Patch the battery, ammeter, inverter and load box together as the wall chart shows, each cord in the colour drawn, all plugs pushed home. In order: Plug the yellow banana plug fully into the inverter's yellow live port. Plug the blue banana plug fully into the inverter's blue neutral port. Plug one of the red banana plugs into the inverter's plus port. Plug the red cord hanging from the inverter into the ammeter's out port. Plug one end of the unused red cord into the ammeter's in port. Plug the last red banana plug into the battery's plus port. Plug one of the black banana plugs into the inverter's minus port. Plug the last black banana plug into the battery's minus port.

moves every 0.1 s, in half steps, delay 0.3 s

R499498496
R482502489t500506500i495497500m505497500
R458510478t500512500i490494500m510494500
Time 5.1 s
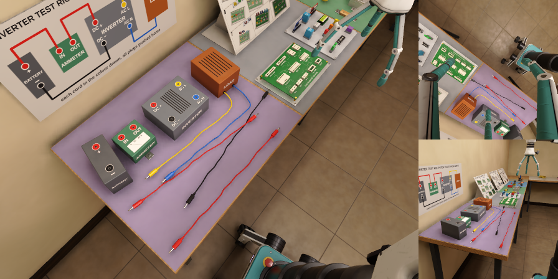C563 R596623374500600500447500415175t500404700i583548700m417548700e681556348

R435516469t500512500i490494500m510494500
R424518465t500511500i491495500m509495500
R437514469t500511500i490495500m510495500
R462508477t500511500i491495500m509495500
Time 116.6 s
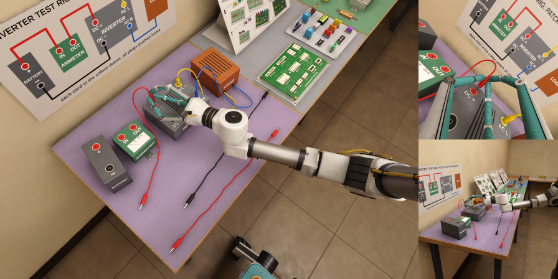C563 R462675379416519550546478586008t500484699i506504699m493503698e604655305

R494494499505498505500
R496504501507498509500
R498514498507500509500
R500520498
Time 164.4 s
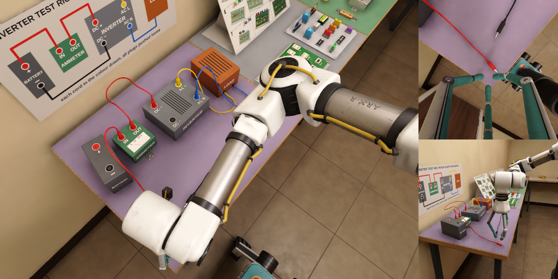C563 R482689271500600500583500444025t500481700i516510699m483509700e547610336

R503542504
R500528500
R500520498
hold
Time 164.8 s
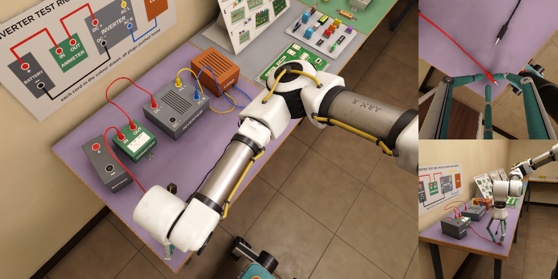C563 R483700276500600500583500444025t500481700i516510699m483509700e551614336

hold
hold
R500500502
R499500504
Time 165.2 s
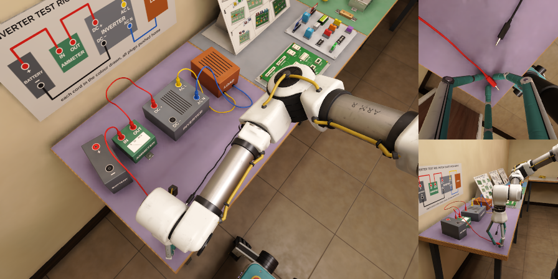C563 R483703277500600500583500444025t500481700i516510699m483509700e551615336

hold
R501500504t500499500
R500500502m501499500
Rm502498500
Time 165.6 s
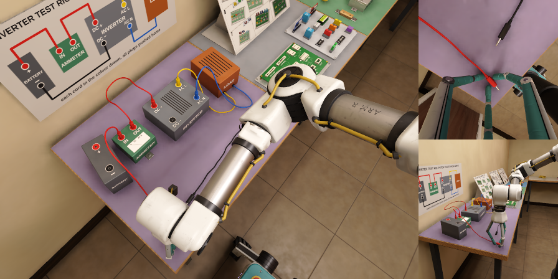C563 R483703277500600500583500444026t500482700i516510699m483511700e551614336

R500500500502500500500
hold
Rt500505500i497498501m505496500
hold
Rt500505500i496498500
Rt500505500i495497500m506496500
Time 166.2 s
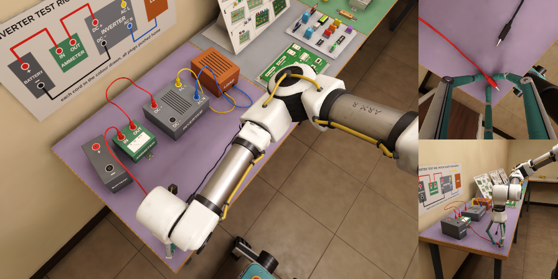C563 R483703277500600500583500444025t500482700i516509699m482511700e551614336

Rt500505500m505497500
Rt500501500i499499500m506497500
Rm507496499
Rt500505498i493495497m506496497
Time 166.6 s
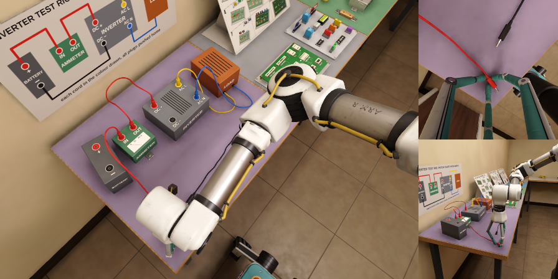C563 R483703277500600500583500444017t500488700i513508700m486508700e551614336

Rt500510497i487492495m512493495
Rt500513495i483490493m515492493
R500496498t500511496m513495495
R500488498i485488494m511499497
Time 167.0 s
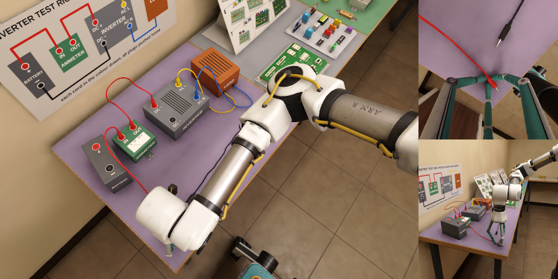C563 R483703277500600500583500444011t500490699i512508700m490504699e551614336

R500470498m510501498
R498452498t500508497i486487493
R496426501500498500500
R491398505500494500500i485486493m511502497
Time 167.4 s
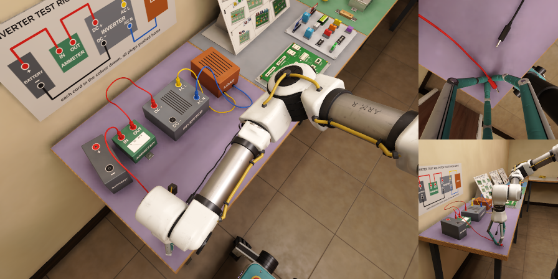C563 R483702278500600500583500444008t500492698i512509700m492502698e551614336

R484374513500490500500
R477360520500484500500
R472356528503478506500
R465358538506474515500
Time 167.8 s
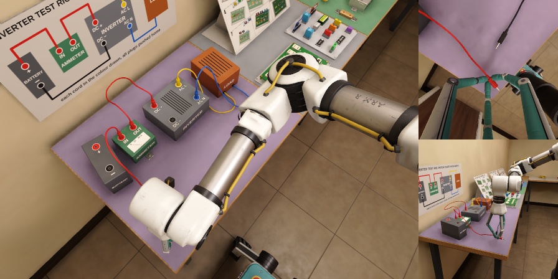C563 R481687279499600500584500446007t500493698i513508700m493503698e550606339

R461366548511472531500m509502498
R454376559515470544500
R448390571518470554500
R441408578523470561500
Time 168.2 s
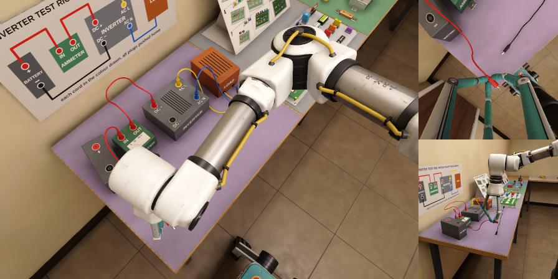C563 R475664285491600502591509459007t500493698i514507700m494504698e549593345

R434430585526472563500
R429450590528472565500
R425472592530474566500
R423492594532478566500
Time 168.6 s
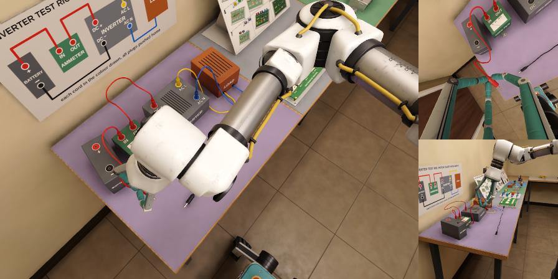C563 R463647298458591508588542477008t500493698i514507700m494504698e561588352

R419514595536480567500t501507498i482488492m508502498
R417534595538482567500
R418558589538486563500
R425576578535488557500
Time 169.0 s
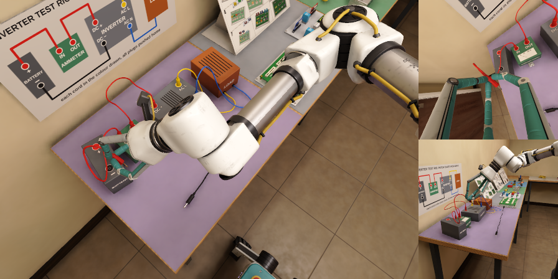C563 R449642313430570513571571495008t500493698i514507700m494504698e573593354

R433590563530490552500
R444598547522494541500
R454602533515496532500
R467592521
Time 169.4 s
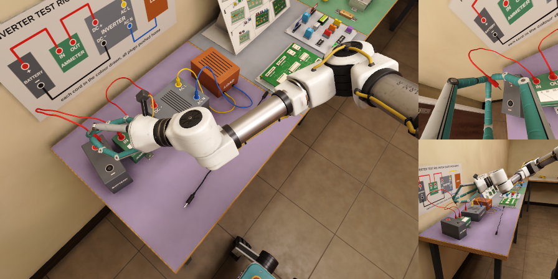C563 R432650329408534518537591518008t500493698i514507700m494504698e582616346

R478576513503500510500
R487550506
R494528501
hold
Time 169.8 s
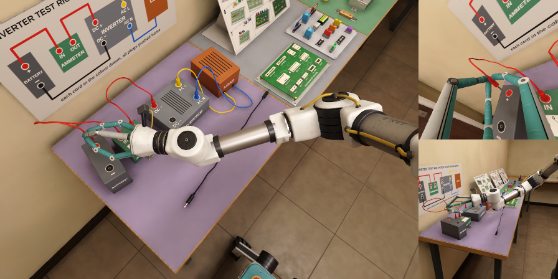C563 R424664334404520518524594524008t500493698i514507700m494504698e582636331

R498502498
hold
Rt501507498i481488492m507502498
hold
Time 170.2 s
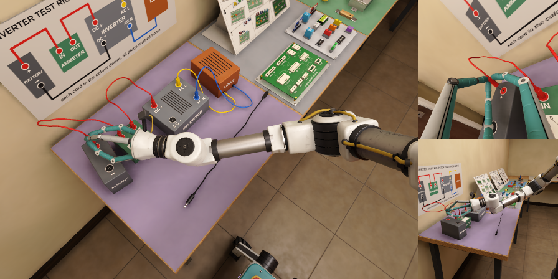C563 R424668335404519518523594524008t500493698i514507700m494504698e582640326

hold
hold
hold
R501494496
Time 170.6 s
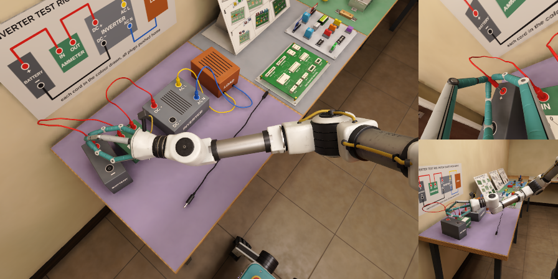C563 R423668335404519518523594524008t500493698i514508700m493504698e581641326

hold
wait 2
R495494495503498506500e501518478
R495506497507498507500e500532460
R495516497507498507500
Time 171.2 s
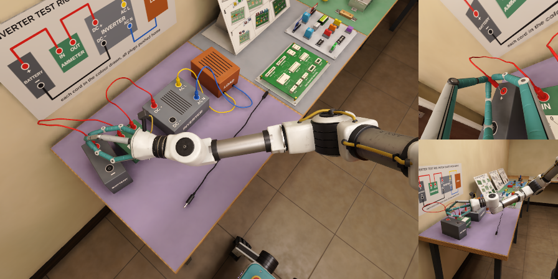C563 R424668335404519518523594524008t500493698i514508700m493504698e582640326

R497522496
R497518496
R497512496
R501508496501500496500e500498502
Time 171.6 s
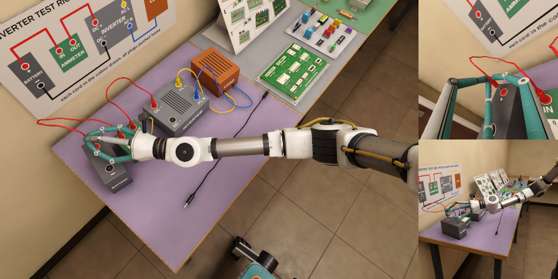C563 R423670335403515518519594527008t500493698i514508700m493504698e581644321

R507508495499500492500e508510489
R509506493e510512484
hold
hold
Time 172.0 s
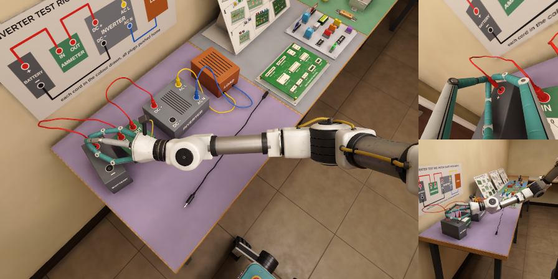C563 R423672335403516518521594527008t500493699i514507700m494504698e581644321

hold
hold
hold
hold
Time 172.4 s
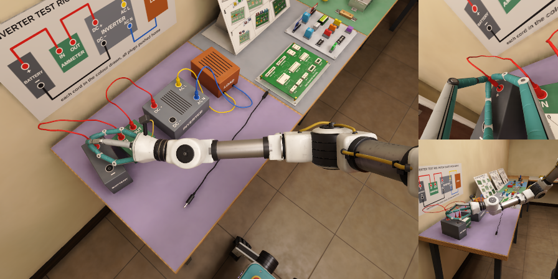C563 R423672335403517518522594527008t500492699i514507700m494504698e581645320

hold
Rt501507497i480489491m507501498
R501500496499500496500t501512495i471484486m513499496e501498504
R499506496499500490500t501513495i469483485m514499495e500494510
R497508494498500486500t501513495i473485487e495474533
R501516496497500482500t501512495i473486488m513499496
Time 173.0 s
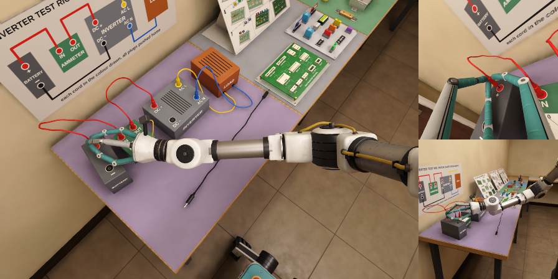C563 R423672335403518518522594527008t500492699i514507700m494504698e581645320

R502520500497500482500t501512495
R504522501498500484500t501513495m512500496
R504522501t501514495m511502497
Rt501515495m510503498
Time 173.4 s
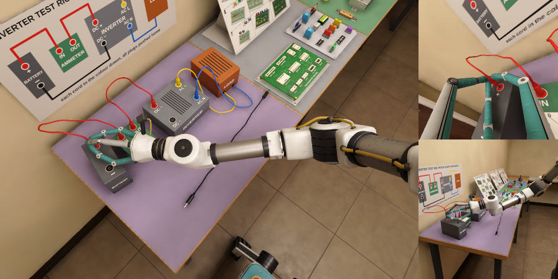C563 R423673334404523517527593526007t500492698i514505700m495503698e580642324

Rt501516495i471491488
Rt501516494
Rt501516494m510504497
Rt501516494
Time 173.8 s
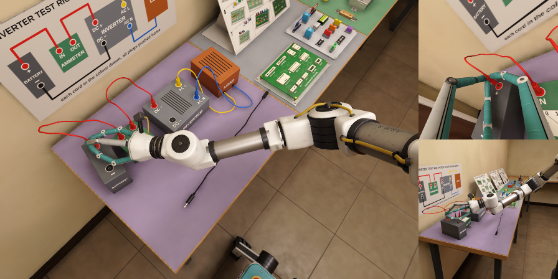C563 R423674334405528517531591525008t500489699i515502700m495501698e579637330

R506520499499500494500t501516494
R506522499499500492500t501516494
R506524499499502490500t501516494
R506524499t501517494i471492487
Rt501517494m509504498
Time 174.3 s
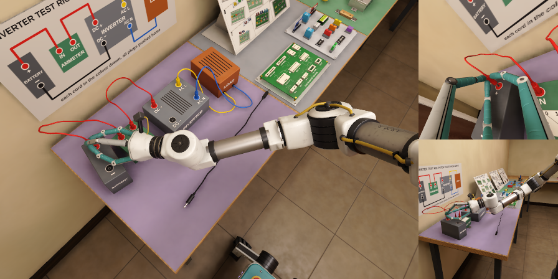C563 R423674334406528517532591525008t500489699i514502699m495500698e578636330

Rt500519494i475493491m515494493
hold
hold
hold
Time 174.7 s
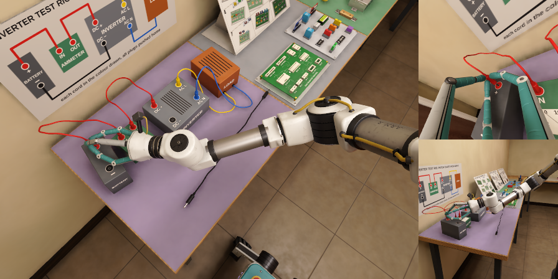C563 R423674334406530517534591525009t500487699i514501699m495500698e578634332

Rt500521493m514498494
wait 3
R504524499497500492500
R504526501497500490500
hold
R506526501
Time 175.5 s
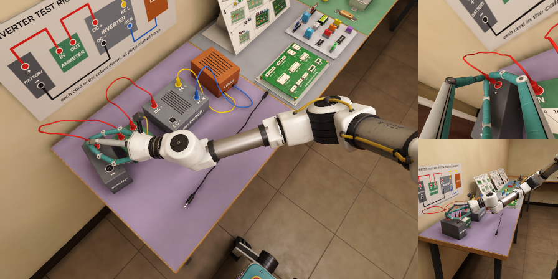C563 R423675334406531517534591525010t500486700i515500699m496498697e578634332

hold
hold
hold
hold
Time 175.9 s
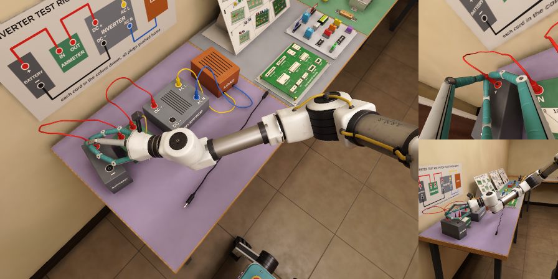C563 R423675334407533517536590524011t500485700i515499699m496497696e577632334

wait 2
R506518501500500502500
R508512501501500506500
R510506502501500510500
R510502502503502508500
R510506502t500519493i475493490m515496493
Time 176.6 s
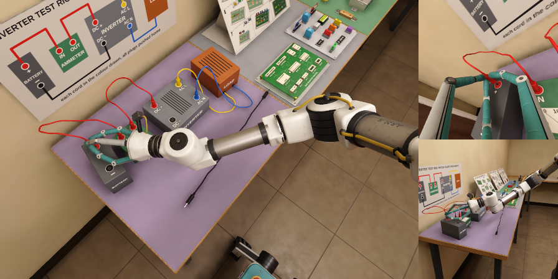C563 R423675334406531517535591525010t500486700i515499699m496497696e577633333

R508510501500502498500
R506514499499500496500i477489490m516496493
R504510499499500494500
R504510497t500515495i477486490m517497493
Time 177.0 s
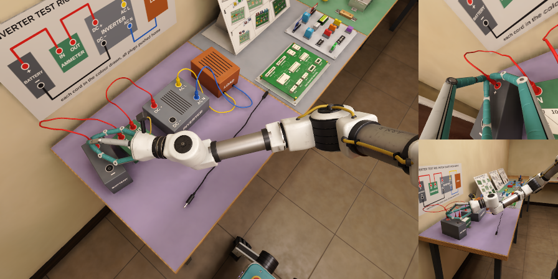C563 R424675335405527518531592525007t500490699i514504700m495498696e581638329

hold
Ri476486489m517499493
hold
hold
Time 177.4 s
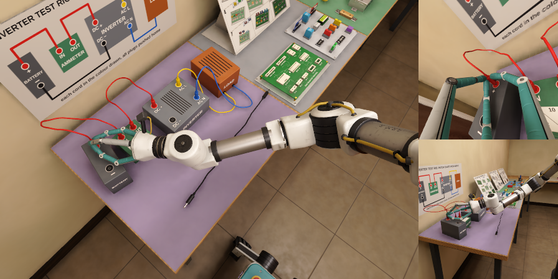C563 R424675335406529517532591525008t500489699i514503700m496497696e580637330

Ri477486489m517500493
hold
R502508500t500512496i483489492m512499495
R500500498499500496500t500504499i494496498m505500499
R498490498495500491500t500499500i500501500m499500500
R494482499489502479500t500499500i501501500m499501500
R494478499483504468500t500499500i501501500m498501500
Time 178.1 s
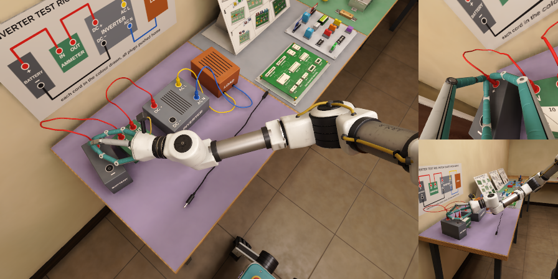C563 R424675335406529517532591525008t500488699i514502700m496497696e580636330

R494480501480506459500t500498500i501500500m497501500
R496484503478508449500t500494500i503503500m493505501
R496484503475510441500t500495500i502504499m492508502
R494482503474512437500i500504499m493508502e394324534
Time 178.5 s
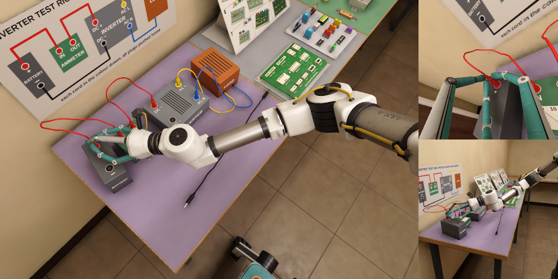C563 R423673335410540516543589518012t500487699i517505700m494498696e573620342

R495482505474516435500t500499500i498502500m496506502e388332509
R493480505474518433500i498501500e386366483
R488478504475520429500m499502501e384410457
R488480498475518429500t500499500e375446434
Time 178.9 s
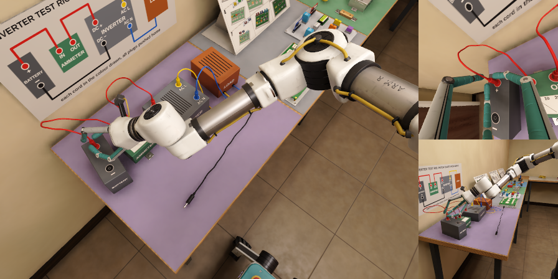C563 R423672336428568513569572504023t500482699i518509699m485506698e557593349

R488486490476516433500
R488488490479516440500
R490492489482516448500
R494492489489510465500
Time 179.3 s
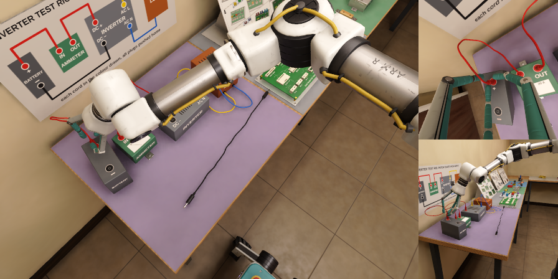C563 R423671338460591509591541488025t500481699i517509699m484509700e538580340

hold
hold
R504498499500502498500
R502498500
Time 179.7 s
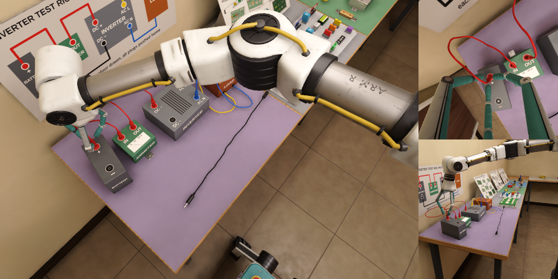C563 R423671336487599502597514479025t500481699i517509699m484509700e523579325

hold
hold
hold
hold
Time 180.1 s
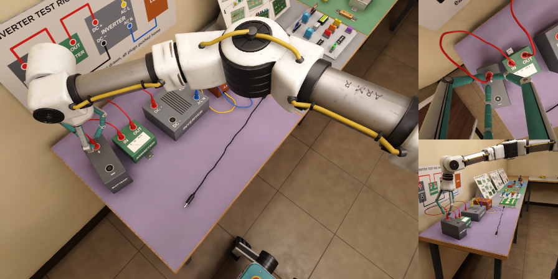C563 R423671336488599502597512478025t500481699i517509699m484509700e522579325

Rt500503500i497499500m503498500
Rt500505500i496498500m505497500
Ri496498500m505497500
Rt500505500i496497500m505497500
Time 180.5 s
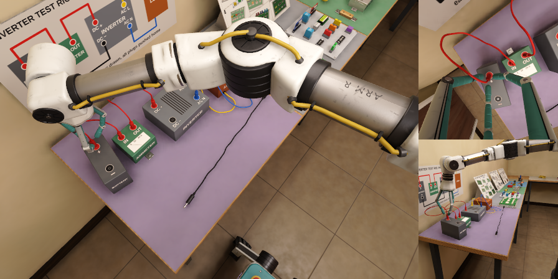C563 R423671336488599502597512478025t500481699i517509699m484509700e522579325

Rt500505500i496497500m505497500
Rt500505500i496498500m505497500
Rt500505500i496498500m505497500
Rt500505500i496498500m505497500
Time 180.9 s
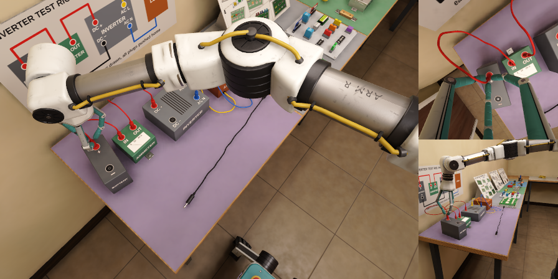C563 R423671336488599502597512478012t500487699i511506699m490505700e522579325

Rt500499500i496497500m501500499
Rt500507497i491495496m510494495
Rt500519492i477487489m524486488
Rt500524490i473485485m529483485
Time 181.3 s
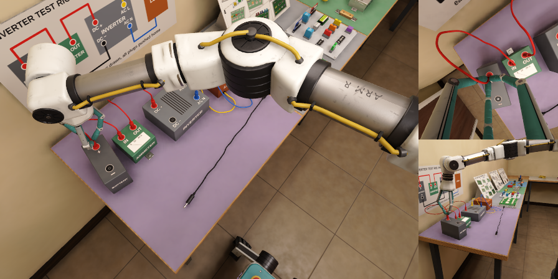C563 R423671336488599502597512478004t500491700i508505700m494504701e522579325

R501500496
R501510496
R504520497t500523490i472484485m529483484
R504532497t500526488i469482482m533481481
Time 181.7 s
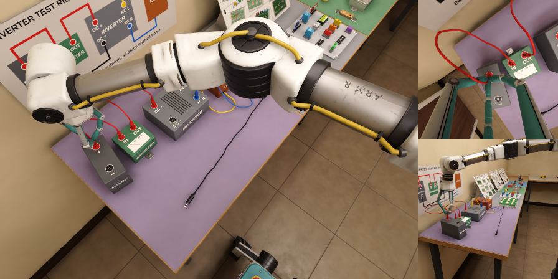C563 R423671336488599502597512478001t500493699i506504699m495503699e522579325

R504542497t500529487i465480480m536479479
R504548497t500528487i466481481m534480480
R504550497t500525489i469483484m531482483
Rt500520492i475486489m525485488
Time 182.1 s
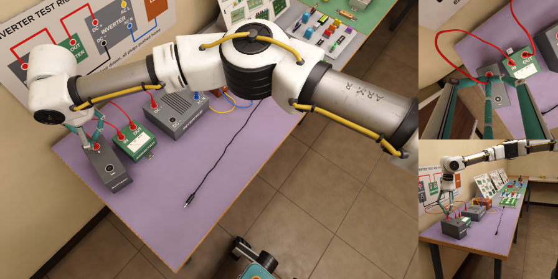C563 R423671336488599502597512478000t500493699i507503699m496503699e522581324

R504548499t500515495i481490493m519489493
Rt500511497i488495497m512494497
Rt500509498i491496498m509495498
hold
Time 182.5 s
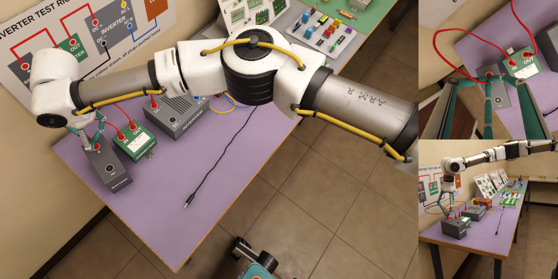C563 R423673336487599503597513478001t500492699i507502698m496502698e521582323

Rt500510497
hold
R502542500i491497499
R502520498t500507497i495499500m506498498
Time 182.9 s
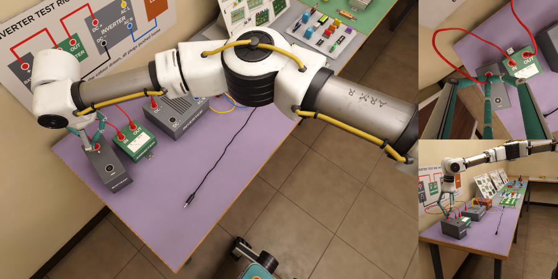C563 R424673336487599503597513478002t500490700i507502697m495501698e521582323

R499496496t500498499i503504502m497504501e503488506
R499480496t500492499i508507502m490508501
R501462496t500491500i509507502m488508502
R503428495i507505501m491505501
R503398495i503502500m497502500
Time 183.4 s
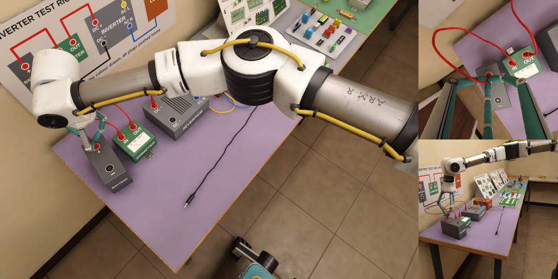C563 R423673336488599502597512478006t500489699i508504698m494503698e522581324

R503372495i501500500e508430515
R506354497
R530362510500508500500
R563388527498520498500
